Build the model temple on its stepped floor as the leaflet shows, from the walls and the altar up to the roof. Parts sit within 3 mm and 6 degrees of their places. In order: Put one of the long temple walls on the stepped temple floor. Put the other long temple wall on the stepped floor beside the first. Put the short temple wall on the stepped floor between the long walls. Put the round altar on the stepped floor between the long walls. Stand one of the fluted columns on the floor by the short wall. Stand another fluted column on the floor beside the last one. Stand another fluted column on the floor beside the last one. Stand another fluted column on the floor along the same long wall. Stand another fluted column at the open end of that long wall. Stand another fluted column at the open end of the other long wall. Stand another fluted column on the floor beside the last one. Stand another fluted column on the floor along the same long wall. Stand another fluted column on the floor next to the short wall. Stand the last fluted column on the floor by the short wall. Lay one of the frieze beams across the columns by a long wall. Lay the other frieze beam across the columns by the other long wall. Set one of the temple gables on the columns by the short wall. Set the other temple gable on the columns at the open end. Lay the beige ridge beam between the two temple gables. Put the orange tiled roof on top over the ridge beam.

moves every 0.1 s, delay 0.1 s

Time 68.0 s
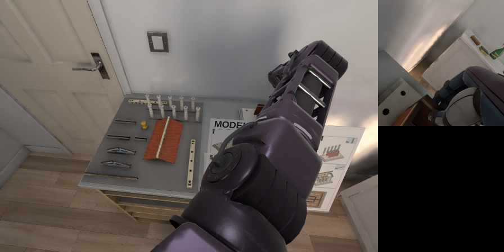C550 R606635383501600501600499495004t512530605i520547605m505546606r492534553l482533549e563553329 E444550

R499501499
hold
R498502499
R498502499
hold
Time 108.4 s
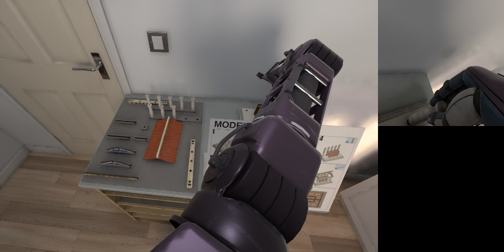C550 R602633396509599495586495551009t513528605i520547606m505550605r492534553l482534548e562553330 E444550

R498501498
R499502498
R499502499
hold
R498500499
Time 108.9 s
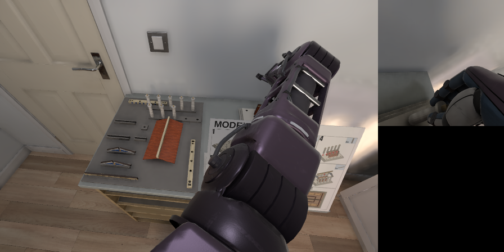C550 R602634396509599495586495551009t513528605i520547606m505550605r492534553l482534548e561554331 E444550

hold
hold
R499501498
R499502498501500500500
R499502499t500501500i500499500m500499500
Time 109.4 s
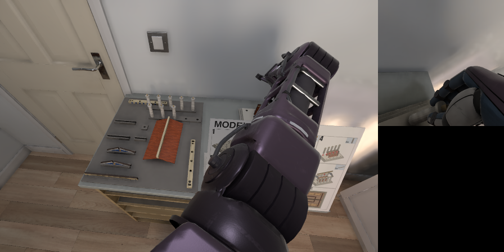C550 R602635396509599495586495551009t513528605i520547606m505550605r492534553l482534548e561555331 E444550

Rt500499500i500501500m500501500
Rt500497500i500503500m500503500
Rt500495500i500506500m500506500
Rt500494500i500509500m500507500r500500501l500500501
Rm500504500r500500502
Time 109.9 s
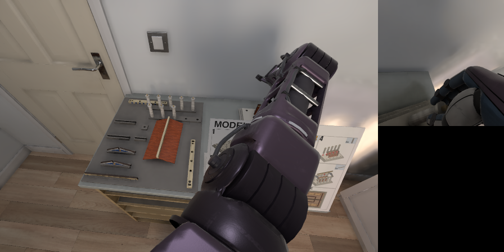C550 R602635396509599496586494551015t512525605i521550606m505554606r492534553l482534548e561555331 E444550

Rt500498500
Rl500500501
Ri499500500
Rl500499501
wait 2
R498494499
R498489499
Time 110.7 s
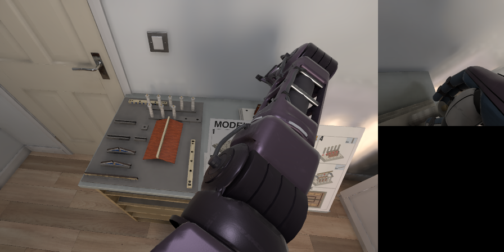C550 R602635396509599495586495551024t512521605i520557606m505558606r492534555l482533550e561555331 E444550

R498482498
R497478498500499500500i500501500m500501500
R489479498500497500500
R477483497501495501500
R462487496501491501500
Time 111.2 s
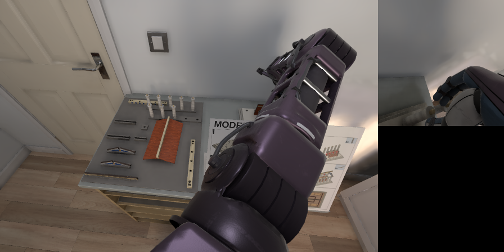C550 R599626396509599496584494554025t512521605i520558606m505558606r492534555l482533550e563548329 E444550

R451491495501487501500
R445495495501485501500
R443498495501484502500
R443500496501485502500
R443501496501485502500
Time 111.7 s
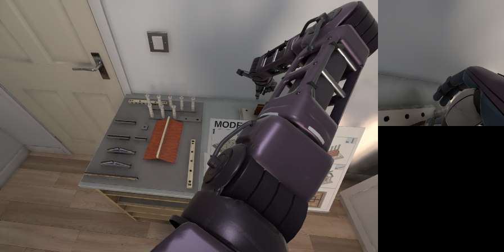C550 R574623394508600500569494572025t512521605i520558606m506559606r492534555l482533550e564537325 E444550

R443502496501486501500
R443503495501486501500
R444503495500487501500
R444503496500486501500
R444503496500486501500
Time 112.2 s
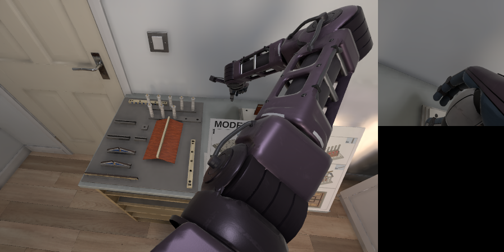C550 R545624392506600503550494587025t512521605i520558606m505559606r492534555l482533550e563538327 E444550

R444503496500487501500
R443503496500487501500
R443502496501487500500
R443501495501486500500
R444501496500486500500
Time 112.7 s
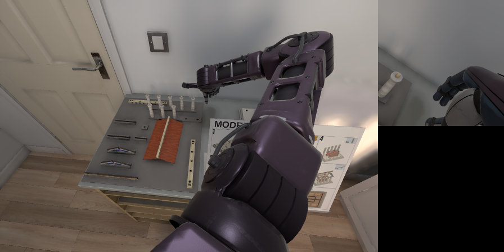C550 R517626390505600505527494596025t512521605i520558606m506559606r492534555l482533550e559549332 E444550

R445501496500486500500
R445500496501486500500
R450500496501488500500
R456500497500489500500
R466503497500491500500
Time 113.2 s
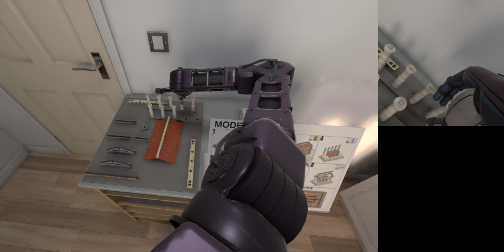C550 R490626389504600506504494600025t512521605i520558606m506559606r492534555l482533550e550567337 E444550

R477505497501494500500
R488504498501497500500
hold
hold
hold
hold
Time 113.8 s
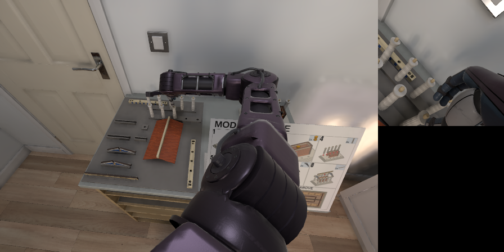C550 R481628388504600507496493600025t512521605i520558606m506559606r492534555l482533550e544574338 E444550

hold
R501500499
hold
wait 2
R500508499
R499517499
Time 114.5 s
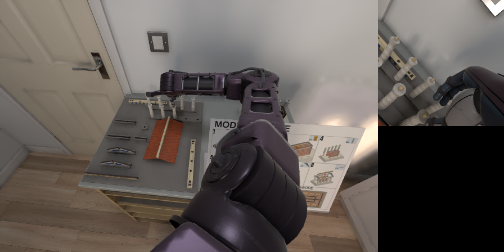C550 R482628388504600507497493600025t512521605i520558606m506559606r492534555l482533550e544574338 E444550

R499522498e496506500
R499520498t500508500i500494500m500494500
R500514499500500501500
R500508499t500507499i500493499m500494499
Rt500507499i500493499m500494499
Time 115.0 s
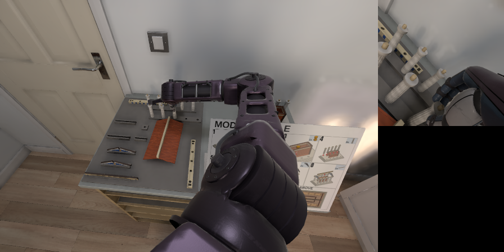C550 R482637388504600507497493600016t512526605i520554606m506554606r492534555l482533550e543577338 E444550

Ri500494500m500494500
R499500499t501502499i500499500m499500500
Rt501503498m500500499r500500499l500500499
Rl500500498
R500499499r500500498
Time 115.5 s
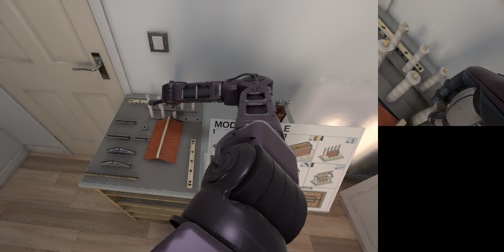C550 R482638388503600507497493600010t512529604i520550606m505551605r492534555l482533550e542577338 E444550

Rt500502500
R500496499
R500490499
R506483500500502500500
R517479500499504501500
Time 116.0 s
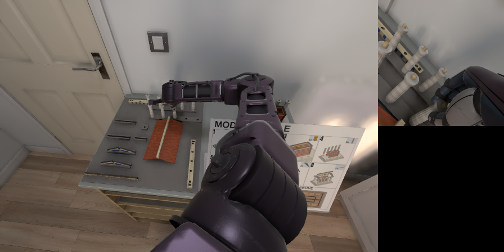C550 R482637388503600507497493600010t513529604i520551606m506552605r492534553l482533548e543576338 E444550

R530480502499508503500
R545482504499512505500
R554486506500514505500
R557489507501515504500
R556493508502515503500
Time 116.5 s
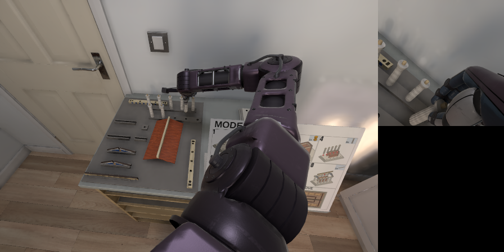C550 R499628390498600506513494599010t513529604i520551606m506552605r492534553l482533548e554561335 E444550

R556495509503515502500
R556497509503514501500
R556499508503514500500
R556500508503514499500
R556501508503515499500
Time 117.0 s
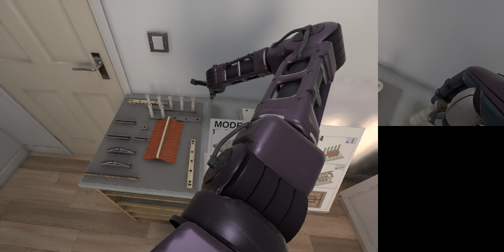C550 R528626395497599511538491592010t513529604i520551606m506552605r492534553l482533548e560544330 E444550

R556502508502515498500
R556503508501515497500
R556503506501515497500
R555502504500516497500
R556502502498517497500
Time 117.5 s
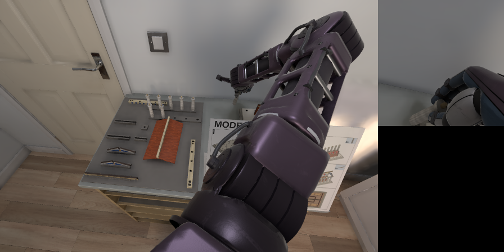C550 R558627400503599515560487579010t513529604i520551606m506552605r492534553l482533548e562541328 E444550

R556502499496517497500
R552502496495516498500
R546502493493516500500
R536505492493513501500
R523509493495509501500
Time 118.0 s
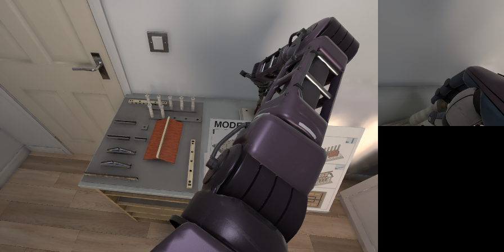C550 R586628399508600505581490558010t513529604i520551606m506552605r492534553l482533548e561544329 E444550

R511510495497505500500
R503505497
hold
hold
hold
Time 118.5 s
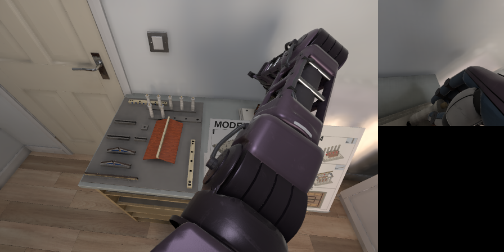C550 R592632397507600499585494552010t513529604i520551606m506552605r492534553l482533548e561548330 E444550

hold
hold
hold
R498499499
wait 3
R498502498
R498504497
R498504497
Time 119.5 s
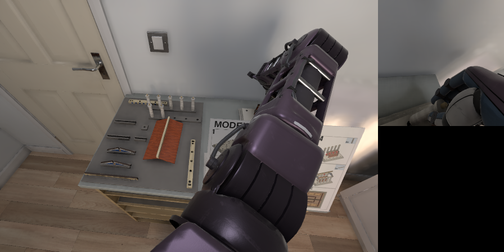C550 R592632397508600500585494552010t513529604i520551606m506552605r492534553l482533548e561548330 E444550

hold
R498501499501501501500
hold
R499502499500500500500
R499503499
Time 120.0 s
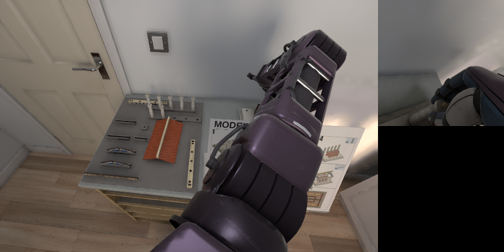C550 R592634396507600500586494551010t513529604i520551606m506552605r492534553l482533548e561549331 E444550

hold
hold
hold
R499500498
R499502498501500500500t500501500
R499502499m500499500
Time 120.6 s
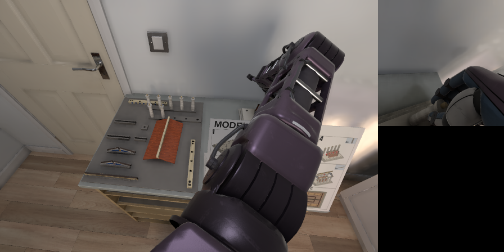C550 R592635396507600500586494551010t513529604i520551606m506552605r492534553l482533548e560550331 E444550

Rt500499500i500501500m500501500
Rt500497500i500504500m500504500
Rt500495500i500506500m500506500
Rt500494500i500506500r500500501l500500501
Ri500503500m500502500r500500502
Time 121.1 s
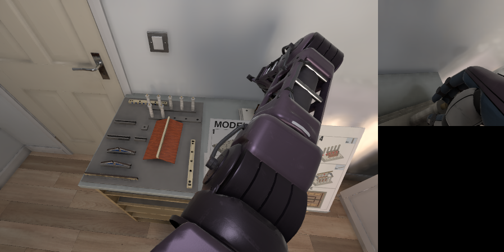C550 R592635396507600501586494551018t512525605i520555606m506556605r492534553l482533548e560550331 E444550

Rl500500501
Rl501500501
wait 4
Re496501503
hold
Re493499504
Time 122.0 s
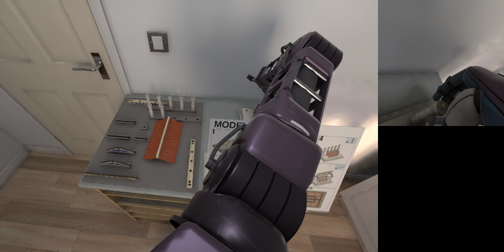C550 R592635396507600500586494551023t512522605i520557606m506557605r492534555l483533550e560550331 E444550

hold
hold
hold
hold
R499495499
R499490499
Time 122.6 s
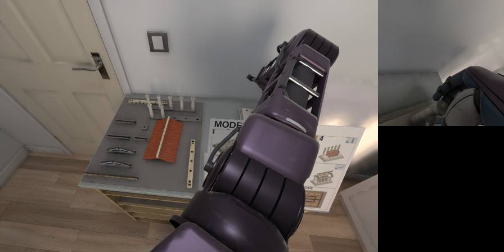C550 R592635396507600501586494551023t512522605i520557606m506557605r492534555l483533550e558549332 E444550

R499483498
R497479498t500499500i500501500m500501500
R488478498500497499500
R476482498501494499500
R461486497501490499500
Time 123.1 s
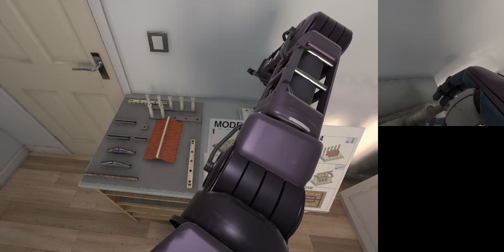C550 R589626396508600501584493554025t512521605i520558606m506558605r492534555l483533550e558542331 E444550

R449491497501486500500
R443495497501484500500
R441498497500484501500
R441500497500484501500e495497502
R442501497500485501500e495502504
